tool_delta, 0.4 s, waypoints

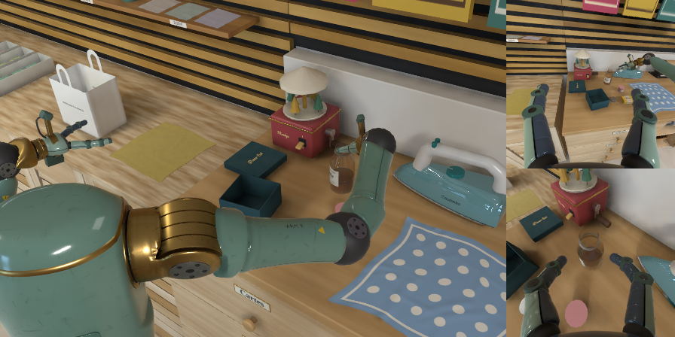R 164 716 1022, -16 57 80, 98 0 19, 45, tips 0 -31 97, 0 25 98. L -344 531 868, 75 13 65, 65 -2 -76, 83, tips 0 50 96, 0 -49 97. Camera 877, -5 59 80, 100 8 0

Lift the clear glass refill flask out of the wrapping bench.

R501499512500500500515t500495499i500510499 L500500500500500500500
